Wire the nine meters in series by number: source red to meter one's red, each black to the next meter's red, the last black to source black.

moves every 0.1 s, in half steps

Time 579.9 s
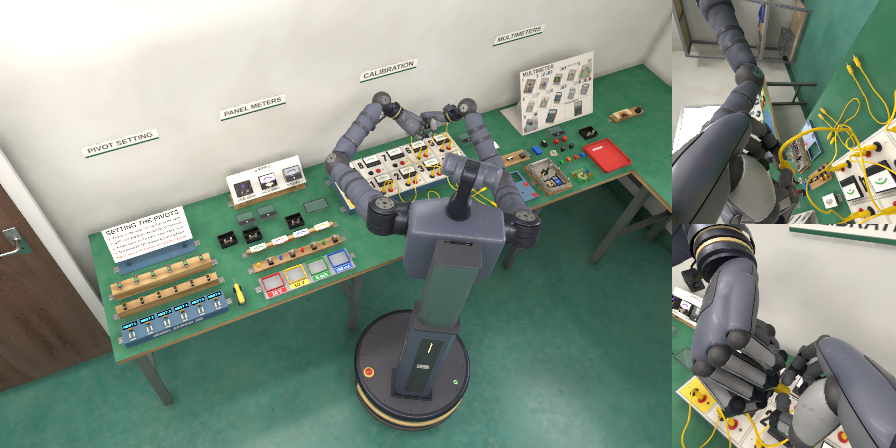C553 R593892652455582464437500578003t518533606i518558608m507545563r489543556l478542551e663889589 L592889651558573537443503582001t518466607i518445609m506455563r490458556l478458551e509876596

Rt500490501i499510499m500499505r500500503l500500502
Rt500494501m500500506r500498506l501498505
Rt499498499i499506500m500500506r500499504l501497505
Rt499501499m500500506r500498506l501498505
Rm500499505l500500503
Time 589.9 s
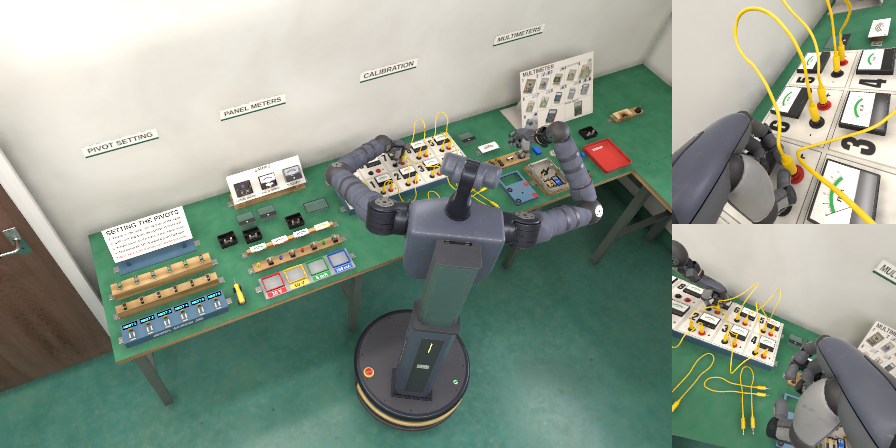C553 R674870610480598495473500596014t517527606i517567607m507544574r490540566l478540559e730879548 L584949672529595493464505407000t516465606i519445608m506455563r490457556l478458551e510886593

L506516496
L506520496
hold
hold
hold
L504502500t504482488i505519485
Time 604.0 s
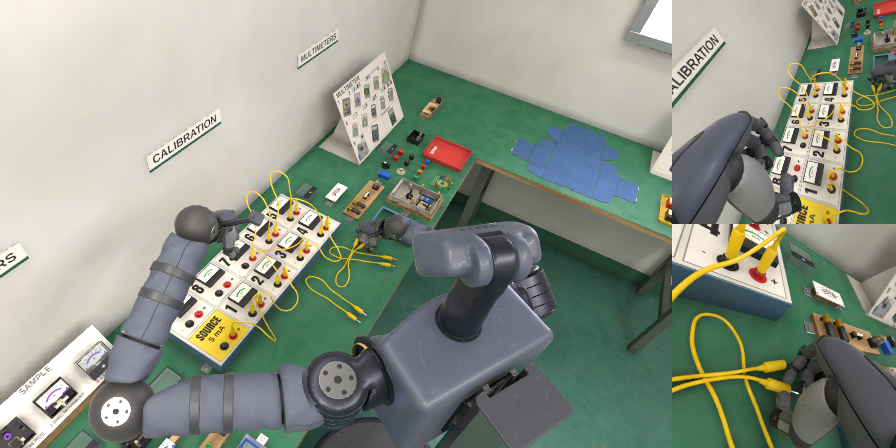C547 R550796500499600500452500588000t518536604i519558606m507544572r490540564l479540558e635744443 L462702414521598503513500401012t517472606i517434608m506457574r490460566l478461559e434686317

Rt501512494i502487493m500500497r500500497
Rt500507498i501491496m500500497r500500497l501500498
R500500500t500505498i500492496m500500497l500500498
Ri498492496m500500497r500500497l500500498
Rt501506497m500500497l500500498
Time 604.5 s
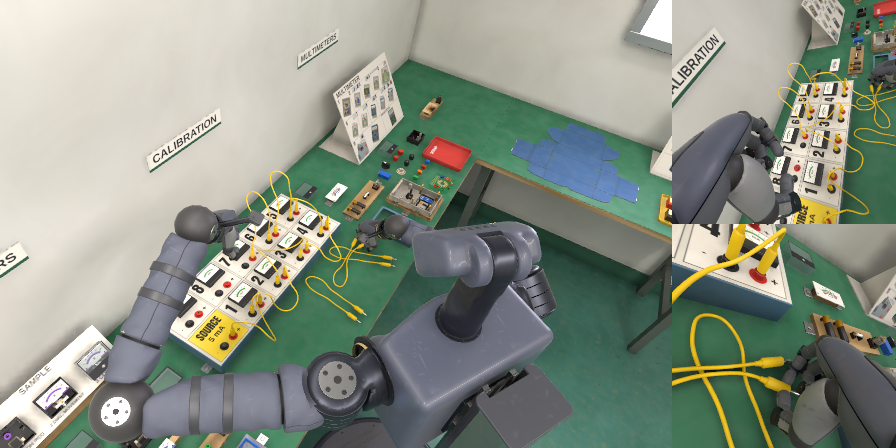C547 R550796500499600500452500588000t518536605i519558607m507544568r490540560l479540555e635744443 L462702414521598503513500401012t517472606i517434608m506457574r490460566l478461559e434686317

hold
Rm500500497r500501497l500501498
hold
R500500500
R500496500m500501498r500501499l500501499
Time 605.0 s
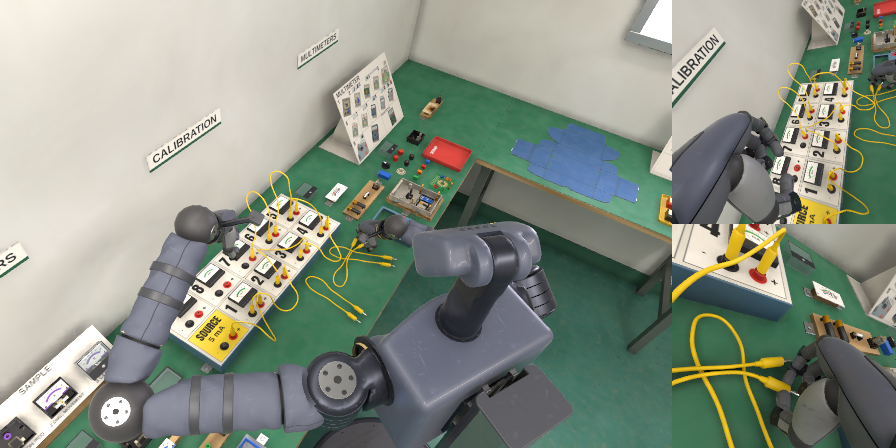C547 R550796500499600500452500588000t518536605i519557607m507544564r490541557l478541552e635744443 L462702414521598503513500401012t517472606i517434608m506457574r490460566l478461559e434686317

R500488500
R500480500t500508497i502490495r500501499
R500472500
R500464500
R502464501
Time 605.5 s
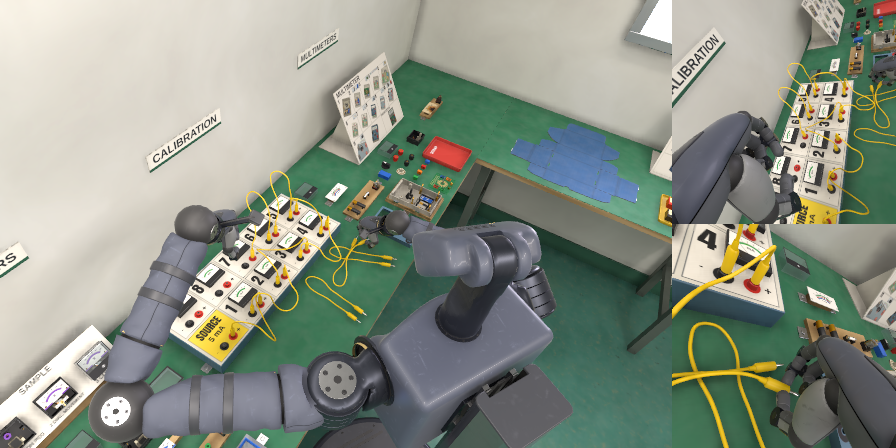C547 R550791500499600500452500588000t518536605i519557608m507545562r490542556l478542551e636742444 L462702414521598503513500401012t517472606i517434608m506457574r490460566l478461559e434686317

R500472500
R500482500
hold
hold
hold
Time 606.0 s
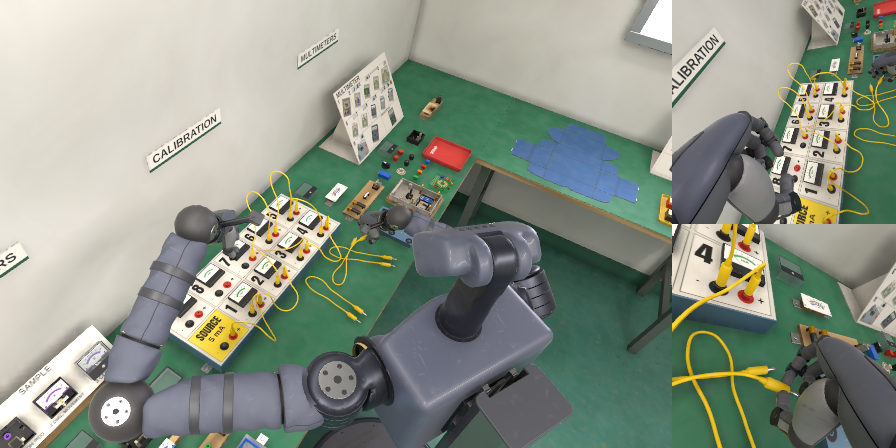C547 R550786500499600500452500588000t518536605i519557608m507545562r490542556l478542551e636741445 L462702414521598503513500401012t517472606i517434608m506457574r490460566l478461559e434686317

R493486495
R487468491502500501500
R477444484502498504500
R469424478502496504500e489482519
R463410473504496505500e484478523
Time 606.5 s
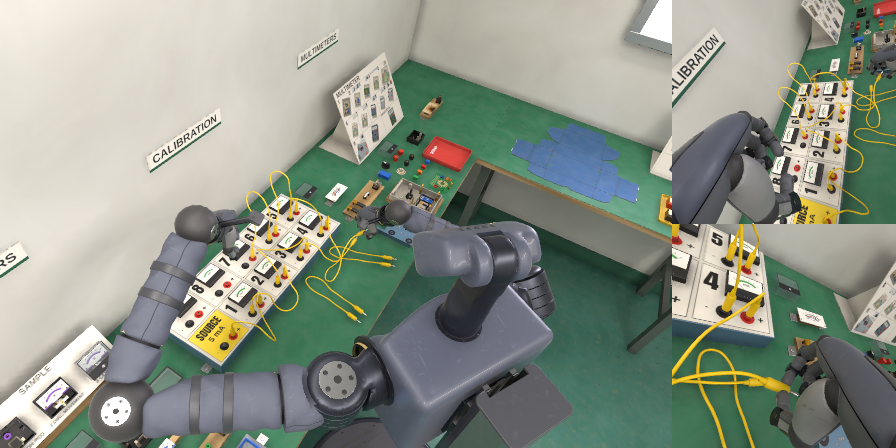C547 R547778498498600501451498587000t518536605i519557608m507545562r490542556l478542551e635739448 L462702414521598503513500401012t517472606i517434608m506457574r490460566l478461559e434686317

R461406472504496505500
R464404474504494505500
R469402478504494505500
R480400483504494508500
R491398491506492512500
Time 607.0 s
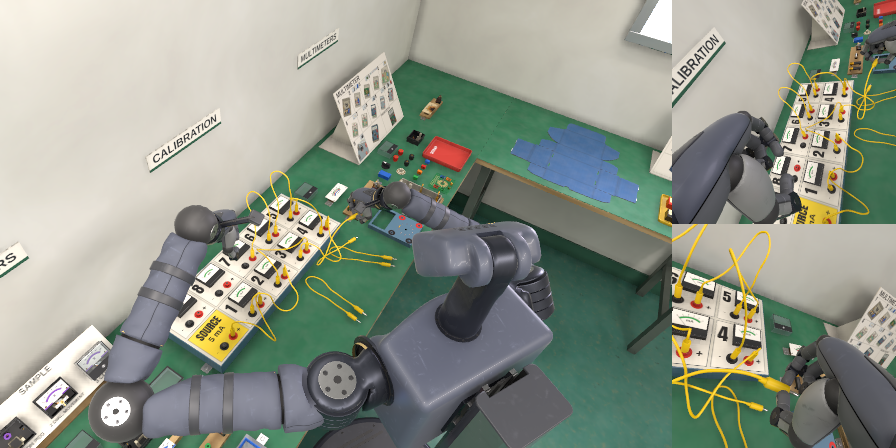C547 R537752491493600504447492585000t518536605i519557608m507545562r490542556l478542551e628733453 L462702414521598503513500401012t517472606i517434608m506457574r490460566l478461559e434686317

R504396501506492512500
R511394505506492512500
R513394507508490513500
R513394507508490513500e514458518
R514394508508490513500
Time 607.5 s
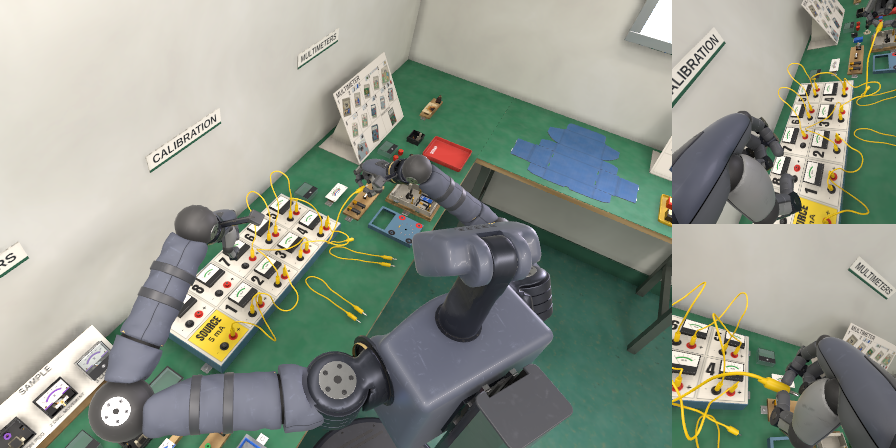C547 R539722492480597511442479579000t518536605i519557608m507545562r490542556l478542551e630724458 L462702414521598503513500401012t517472606i517434608m506457574r490460566l478461559e434686317

R514394508508490513500
R513394507508490513500
R509394504508490513500
R504394501510490514500
R501394498510490514500
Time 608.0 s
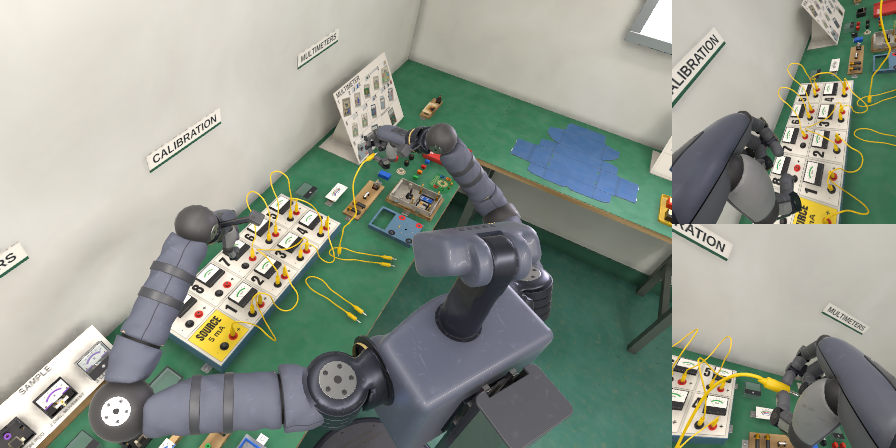C547 R541693494467593516438466571000t518536605i519557608m507545562r490542556l478542551e629713462 L462702414521598503513500401012t517472606i517434608m506457574r490460566l478461559e434686317

R500394497510490514500
R499394494508490513500
R497396493510490514500
R493396493510490514500
R483402486508492513500
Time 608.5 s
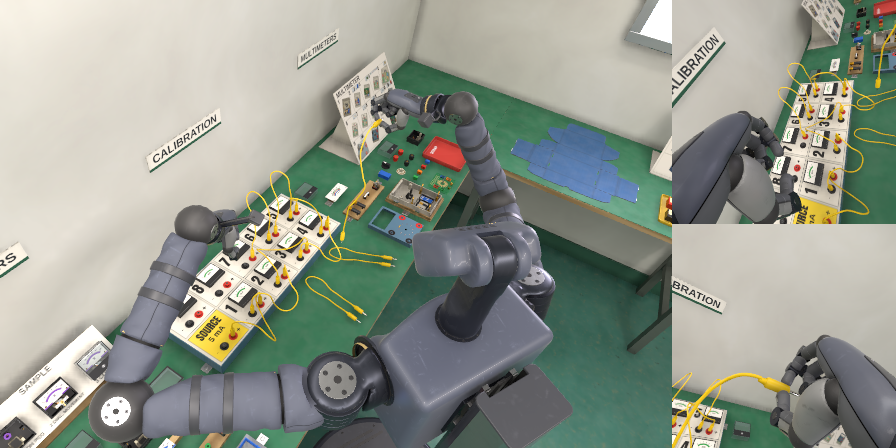C547 R540665493454587520437452561000t518536605i519557608m507545562r490542556l478542551e623701466 L462702414521598503513500401012t517472606i517434608m506457574r490460566l478461559e434686317

R472408477506492512500
R457416467506492512500
R448420460507492510500
R441424455506494509500
R442424454506494509500
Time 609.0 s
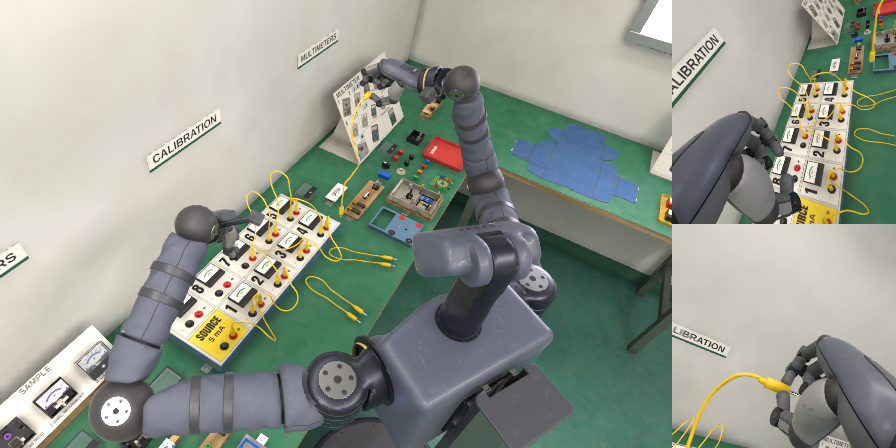C547 R530644485445581521438444554000t518536605i519557608m507545562r490542556l478542551e609687467 L462702414521598503513500401012t517472606i517434608m506457574r490460566l478461559e434686317

R444428455506494509500
R449434461506494509500t501508497i502490493r500501500
R462450470504496508500
R475468480
R489484492
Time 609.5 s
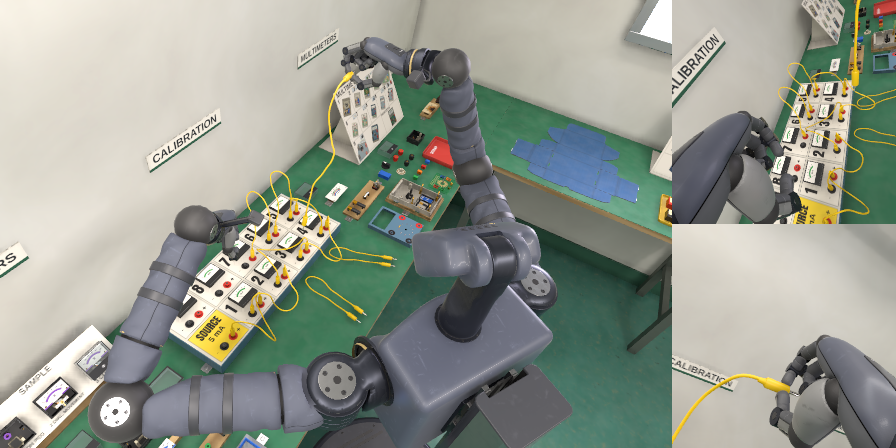C547 R516627474439576521439438549000t518536606i519557607m507545562r490543556l478542551e598676464 L462702414521598503513500401012t517472606i517434608m506457574r490460566l478461559e434686317

R497494498
hold
R503500500502500501500
hold
R500500500
